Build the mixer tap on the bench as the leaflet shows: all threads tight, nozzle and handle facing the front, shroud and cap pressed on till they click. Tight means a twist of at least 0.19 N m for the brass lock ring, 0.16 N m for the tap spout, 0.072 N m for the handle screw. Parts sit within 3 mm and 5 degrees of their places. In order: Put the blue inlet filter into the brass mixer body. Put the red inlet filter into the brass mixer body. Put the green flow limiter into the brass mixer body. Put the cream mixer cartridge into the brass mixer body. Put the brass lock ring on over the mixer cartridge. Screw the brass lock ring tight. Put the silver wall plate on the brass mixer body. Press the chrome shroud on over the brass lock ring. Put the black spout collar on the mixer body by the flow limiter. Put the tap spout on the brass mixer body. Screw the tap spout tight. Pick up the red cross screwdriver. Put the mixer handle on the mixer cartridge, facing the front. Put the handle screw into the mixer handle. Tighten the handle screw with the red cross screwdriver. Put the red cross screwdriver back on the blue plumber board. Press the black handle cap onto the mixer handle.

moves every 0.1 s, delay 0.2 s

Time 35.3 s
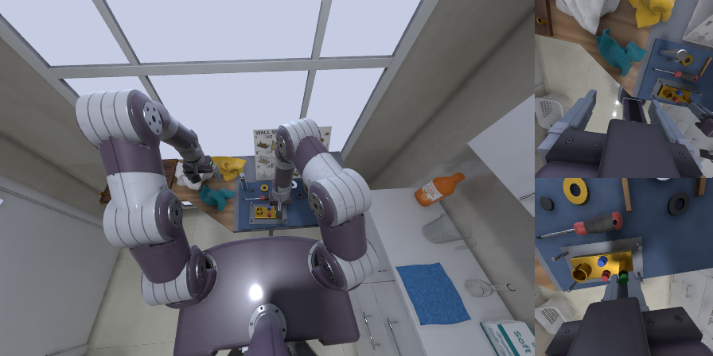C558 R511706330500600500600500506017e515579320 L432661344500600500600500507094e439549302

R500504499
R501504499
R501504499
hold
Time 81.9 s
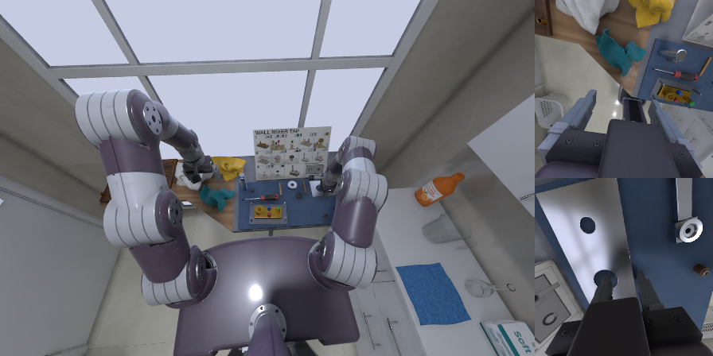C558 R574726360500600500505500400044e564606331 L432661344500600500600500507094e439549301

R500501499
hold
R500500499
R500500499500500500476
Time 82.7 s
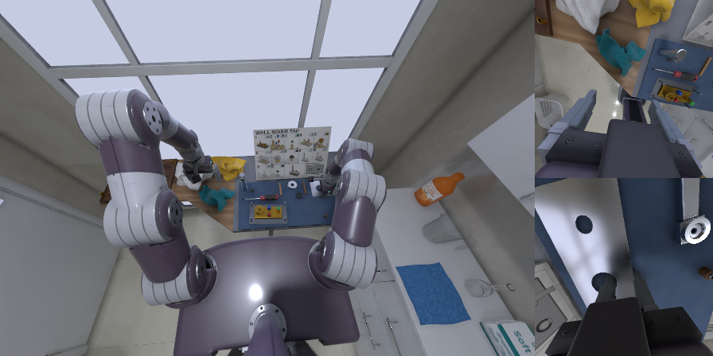C558 R574728360500600500505500400033e565607332 L432661344500600500600500507094e439549302

hold
R499493499501500500500
R499486498
R496482494500498500500
R492482488500495500500
R488486480500493499500
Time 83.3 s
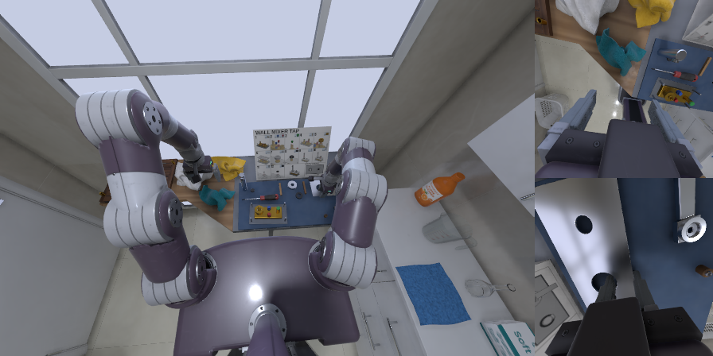C558 R573724359500600500505500400033e564602331 L432661344500600500600500507094e439549301

R484492475500491499500
R482497473500490500500
R482500472500490500500
R482501472499490500500
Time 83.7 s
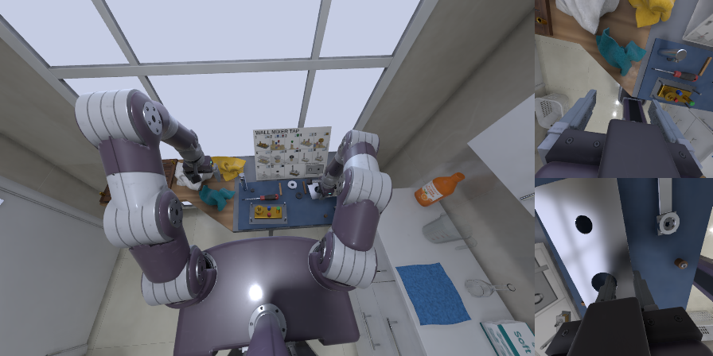C558 R567720350500600501518501402033e561595329 L432661344500600500600500507094e439549302

R482500472499489500500
R483500473500489500500e489498493 Le499501501
R483500473500490500500
R484501474500491500500
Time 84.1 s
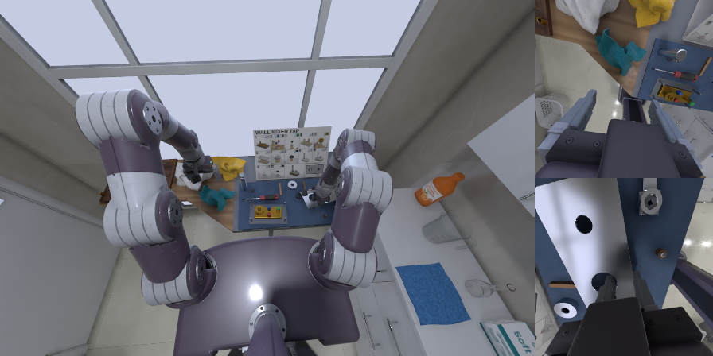C558 R559720338500600500534500406033e556594327 L432661344500600500600500507094e439549302

R485503477500491500500
R489507482500493500500
R493509487500495500500
R496510493
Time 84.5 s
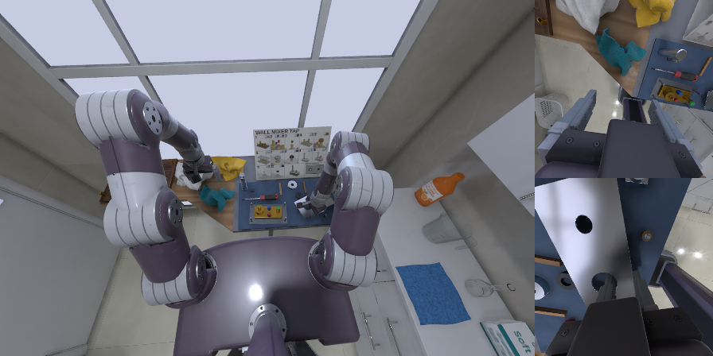C558 R553722328500600500547500412033e552595327 L432661344500600500600500507094e439549302

R499510497
R500507499
R500504499
hold
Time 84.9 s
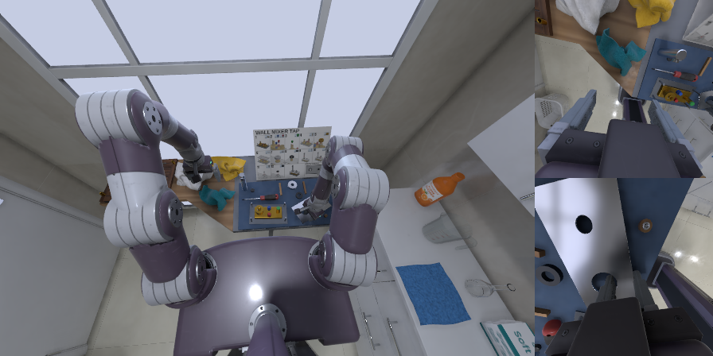C558 R551727326500600499550500413033e552600327 L432661344500600500600500507094e439549302

hold
R500500499501500500515 L509503498500505500462
R500500499501500500509 L520508497500511500500
L533513496500518500500
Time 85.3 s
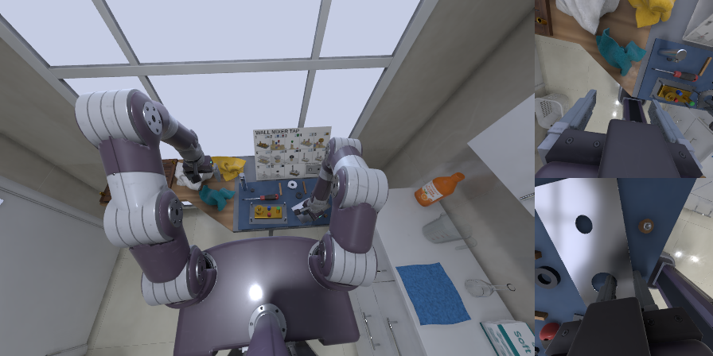C558 R551727326500600500550500413033e552600327 L432661344500600500600500506094e440549302

R500499499 L543516496500524500500
R501490499500498500500 L548518496500527500500
R503481501500495500514 L550520495500529499500
R507480503500486500500 L551520494501529499500
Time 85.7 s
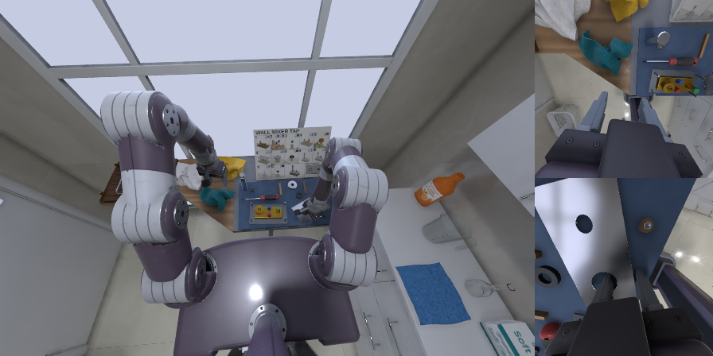C558 R551727325500600500550500414042e552599327 L448668343499600499597501476056e450553306

R511484504500475499500 L551520495501529499500
R514489506500468499500 L552520495500529499500
R516493507500464499500 L552520496500529499500
R517496508500463499500 L551521496500529499500
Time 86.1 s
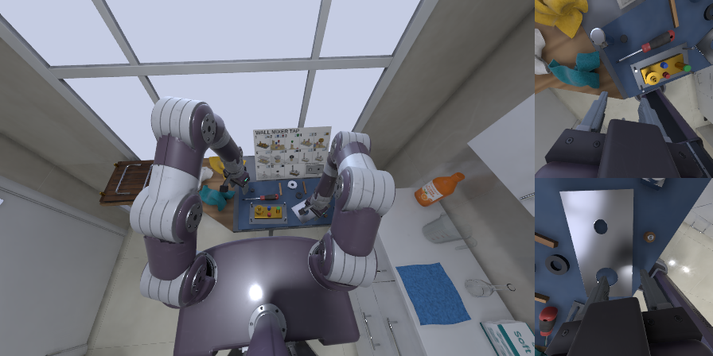C558 R555719327500600500572500431056e555592325 L471678342499600500577501436056e465560310

R517497508500463499500e513499502 L551521495500529498500
R516498507500463499500e515499506 L551520495500529498500e518512501
R515498507500463499500e514500505 L551520495500529499500e533525498
R515498506500463499500e512500499 L550522495500528499500e520517499
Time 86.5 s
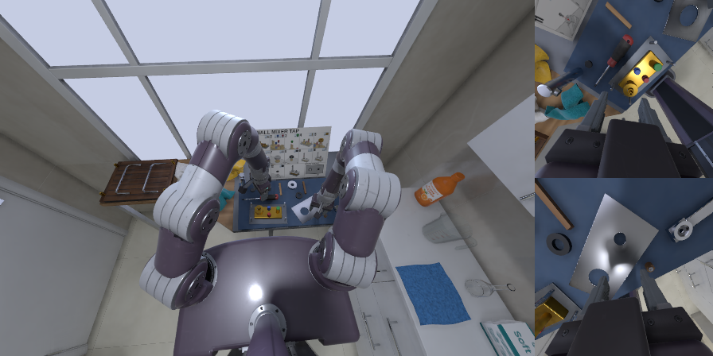C558 R562718331500600501598500482056e561591326 L494687340499600500542500409056e480570310

R516497507500463499500e512501499 L549524496500528499500
R516497508500463499500 L546528496501526499500
R517497509500463499500 L541530496501523498500
R517498508500463499500 L531533497500518499500
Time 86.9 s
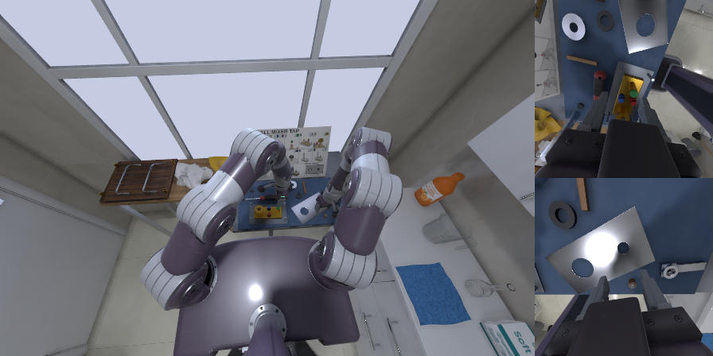C558 R570717334500600501592500539056e567590326 L516698338498600499500499400056e495584309

R516498507500463499500 L522534498500513499500
R516498507500465499500 L512529499501507498500
R514498507500468499500 L504520499501502498500
R510497505499476500500 L500509499
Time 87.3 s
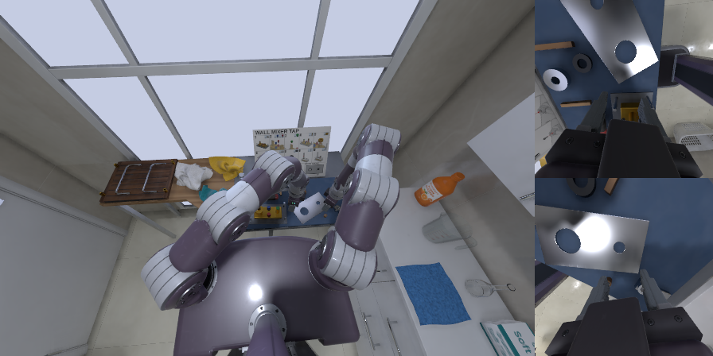C558 R577717338500600501556499583056e573590329 L528713337499600499475499403056e501600308

R507497504499485500500
R503499503500493501500e501503495
Re500505492 L499501499
hold
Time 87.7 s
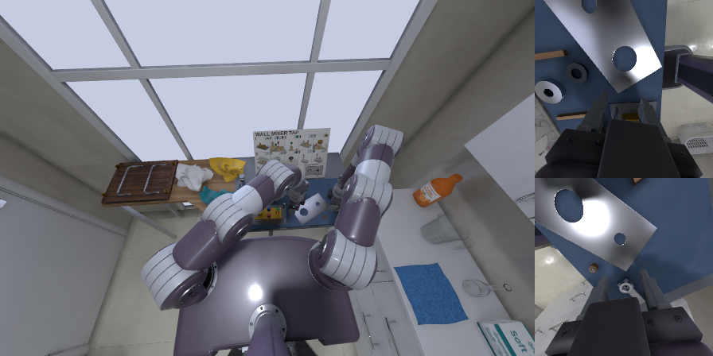C558 R582721340501600500526499597056e575595330 L529721337500600500474500403056e502607308

hold
hold
hold
hold
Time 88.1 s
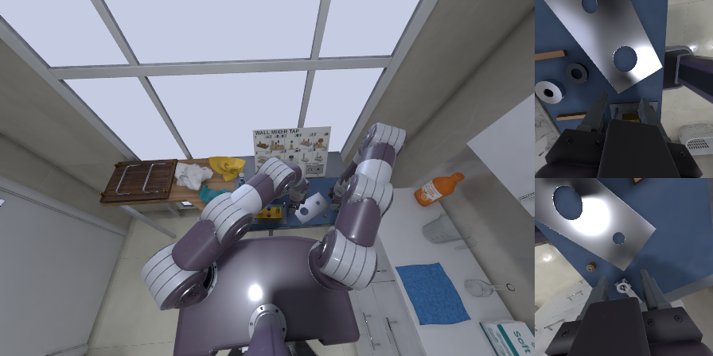C558 R582717340501600500526500597056e575591329 L529717337500600500475500403056e502603308

hold
R497506499500500499500 L499505501500501500500
R497513498 L500512503
R498517498500501499500 L501516504
R498517498 L501517504
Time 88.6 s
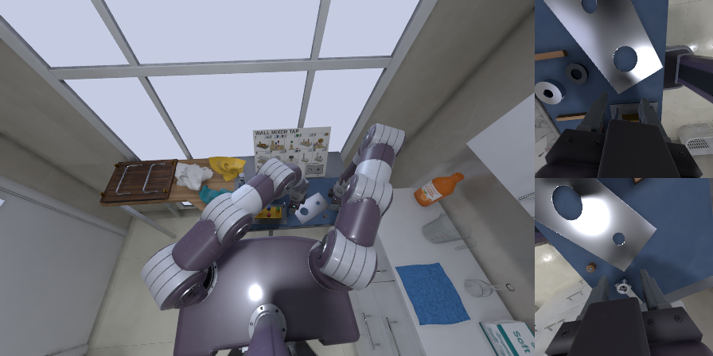C558 R581719340501600500526500597056e575594330 L529719338500600500474500404056e502606309

R498514499 L500514503
R498510498 L499510500
R497506498 L500506499
R497502498 L501503498
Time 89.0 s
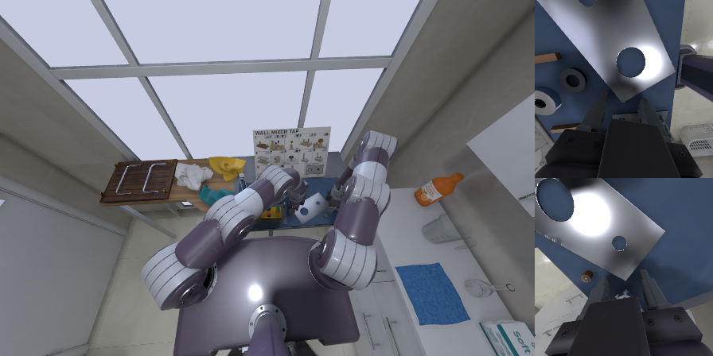C558 R581727340501600499527500596056e575601330 L530727340500600500474499404056e501613309

R496501498 L502502498
R495501498 L503501499
R494501499 L504500499500501500500
R493501499 L505500499
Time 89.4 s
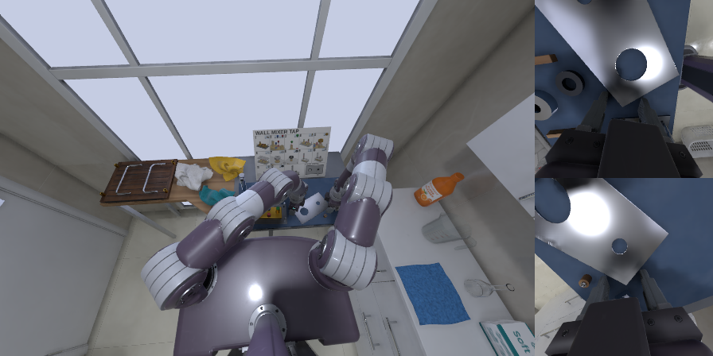C558 R580728340502600500527500596056e574602330 L531728340500600500474500403056e502615309

R492501498 L506500499
R492501497 L508501499
hold
hold
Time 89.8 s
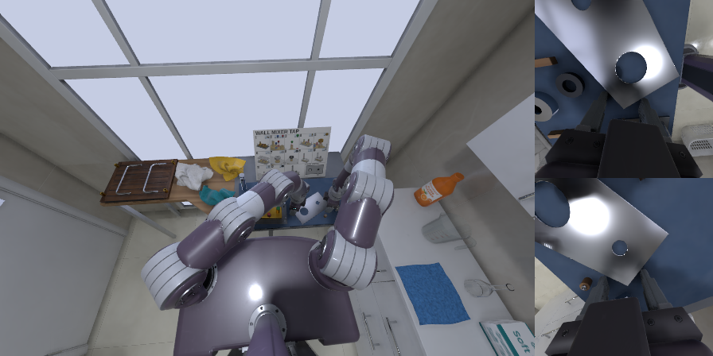C558 R580728341503600500528499596058e572602330 L531728340498600500473500404057e503616308

R494502494
hold
R494500494 L508499499
R493494494 L508493499
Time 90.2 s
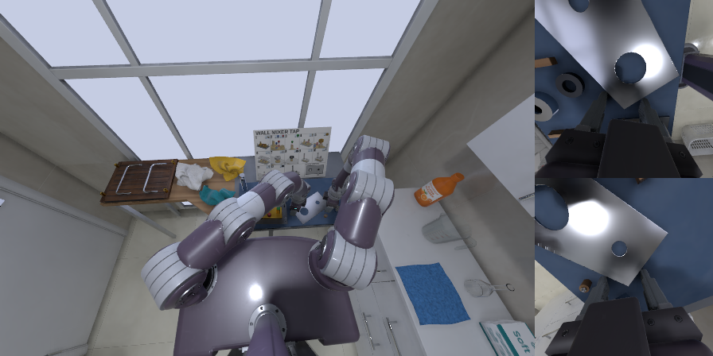C558 R580728342503600500528499596058e572602330 L532728340498600501473500404058e503616308

R493487493 L508484500
R491480493500499502500 L507475501
R489477492 L506472501
R489478492 L505472501
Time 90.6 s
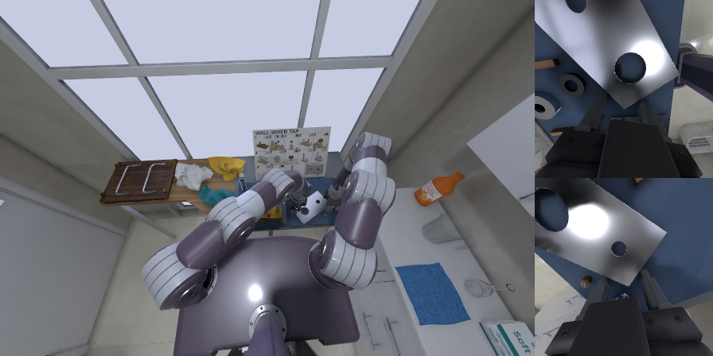C558 R579723342503600500528499596058e571596329 L531723339497600500474499404058e502611308

R488479491 L505472502
R488479490500501502500 L505473502500502497500
R487480489 L504474502
R484481489500501502500 L502474502501502497500
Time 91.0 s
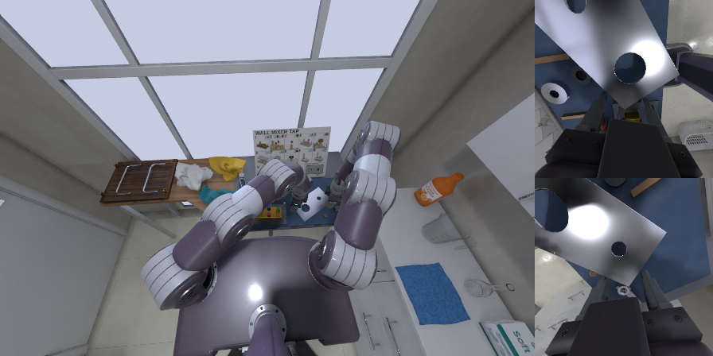C558 R578712342503600500528499596058e570586329 L530713339497600499473498404058e502601308

R481481488499502502500 L499474502501503497500
R477481486499503502500 L495474503501504497500
R471482484500505502500 L490475502501506497500
R465487482500506502497 L484479503500507497500
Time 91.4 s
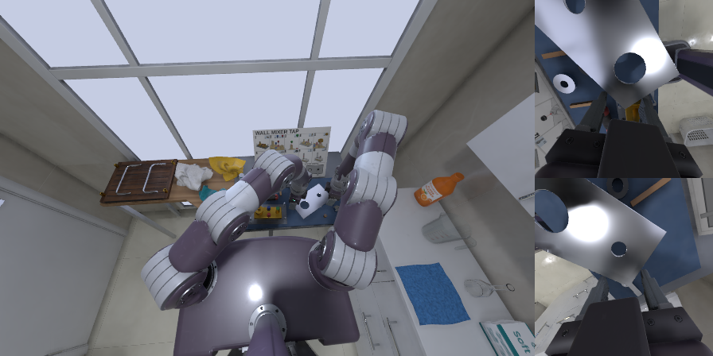C558 R574702341503600500531499595059e566577327 L526704339497600499470499405058e499591307

R461493481500507502500 L481485503500508497500
R461500480501507502500 L482490503501508497500
R464504481501506502500 L485493503501506497500
R472504484501504502500 L493495502501504496500
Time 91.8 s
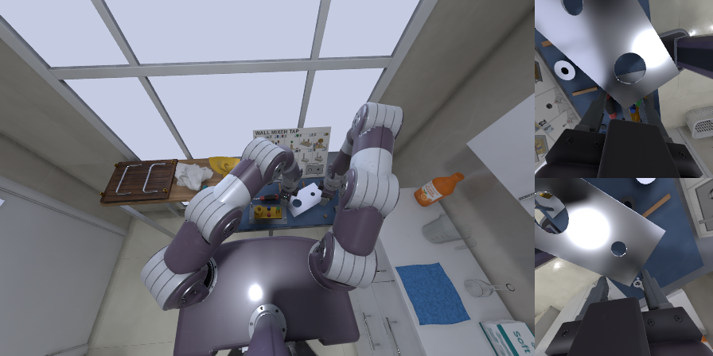C558 R563697337503600500541499591059e557572323 L515698339497600499459498409059e493583309

R480503488500502503500 L501496503501502496500
R486503491500500503500 L506496503
hold
hold
